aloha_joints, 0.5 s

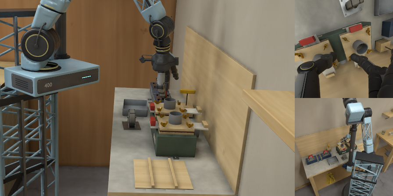R joints -39 19 -6 128 27 30 -102, 461 337 227, -3 22 -97, -38 90 22, 35, tips 0 -31 176, 30 121 160, 0 28 178, -30 117 164. Torso joints 661. Camera 1332 -962 672, -57 77 -30, 79 61 6
[-0.679, 0.333, -0.096, 2.229, 0.478, 0.525, -1.779, 0.23, 0.000, -0.031, 0.176, 0.030, 0.121, 0.160, 0.000, 0.028, 0.178, -0.030, 0.117, 0.164, 0.661]

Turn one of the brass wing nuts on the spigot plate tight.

[-0.558, 0.430, 0.066, 2.140, 0.514, 0.689, -2.131, 0.51, 0.000, -0.054, 0.176, 0.030, 0.125, 0.157, 0.000, 0.051, 0.178, -0.030, 0.124, 0.158, 0.661]
